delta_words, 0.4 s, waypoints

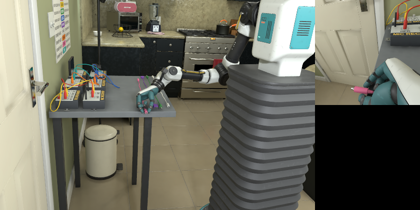R -30 482 1238, 8 70 -71, -99 -2 -13, 5, tips 16 32 124, 15 61 126, 6 44 74, -10 40 66, -22 39 60. Base. Camera 1338, 2 34 94, 100 -6 0

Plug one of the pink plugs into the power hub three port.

R right 1 down 10 near 5 tipnear 1 ccw 1 tipright 1 close 5t499505500i501495500m500500499l501501500 B500500500
